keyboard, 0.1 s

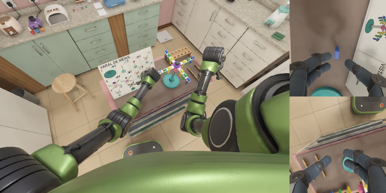R 383 652 445, -3 100 0, -96 -3 -28, 23, tips 0 -21 146, 12 19 147, -12 20 147. L 9 816 488, 0 100 0, -54 0 84, 26, tips 0 22 146, 12 -21 147, -12 -21 146. Base. Camera 934, 0 90 44, 100 0 0

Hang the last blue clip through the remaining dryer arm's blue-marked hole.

L> a1 f9 s1
